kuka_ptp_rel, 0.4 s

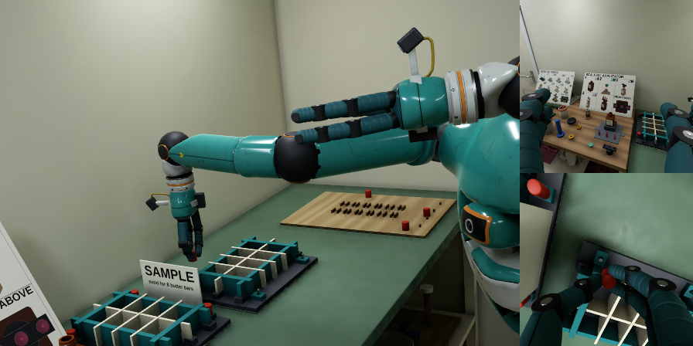R joints 118 15 105 68 88 91 -123, 582 -450 893, 0 -1 -100, -43 -90 1, 5, tips 0 -12 144, 12 10 146, -12 10 146. L joints 73 76 2 133 -119 64 -50, 512 170 1260, 86 -50 -7, -51 -86 -8, 126, tips 0 75 145, 12 -74 147, -12 -74 147. Torso joints 403. Base. Camera 789 851 1394, -27 -93 -25, -94 31 -11

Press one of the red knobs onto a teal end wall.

R: PTP_REL {A1 -1.64, A2 -0.43, A3 0.99, A4 -1.94, A5 1.42, A6 -1.60, A7 1.27}
R: GRIP(0.0)
L: PTP_REL {A1 -0.10, A2 0.02, A3 0.09, A4 -0.01, A5 0.04, A6 -0.04, A7 -0.04}
